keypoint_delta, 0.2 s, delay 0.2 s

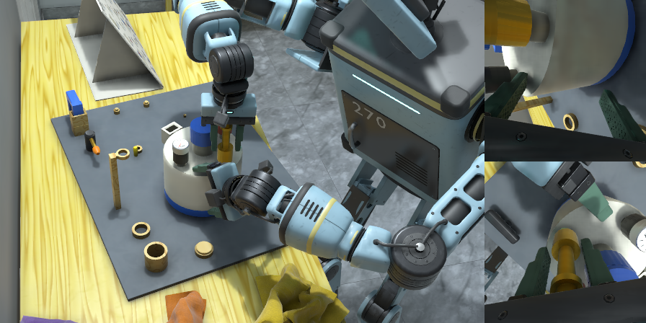R 17 890 1047, -1 100 0, -100 -1 -6, 40. L -21 977 994, -49 60 63, 37 80 -48, 91. Base. Camera 1911, 4 67 74, 100 -6 0

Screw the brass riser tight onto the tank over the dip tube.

R498500500477500545527501454 L499504501502499499502509498 B500500500
